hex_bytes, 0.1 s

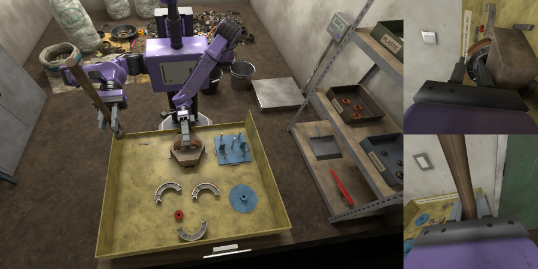R -284 476 350, 13 14 -98, -99 0 -14, 26. L -59 667 418, 14 11 -99, 6 99 11, 29. Base. Camera 756, 0 83 56, 100 0 0

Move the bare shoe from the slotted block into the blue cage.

800800800800800800D1C8008008008038077FAFFF800800800
